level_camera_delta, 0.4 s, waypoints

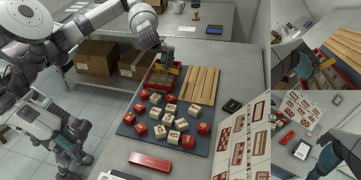R -259 481 345, -1 100 0, 93 1 -36, 119, tips 21 -14 152, 30 130 154, 6 130 155. L 105 672 966, 2 100 3, -58 3 -81, 0, tips 21 -47 153, 33 -65 155, 9 -66 154. Base. Camera 765, -6 65 76, 100 9 0

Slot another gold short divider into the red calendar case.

R500500500500500500500t500500500 L475504496502471501500t501494499i499502498m499504498 B500500500
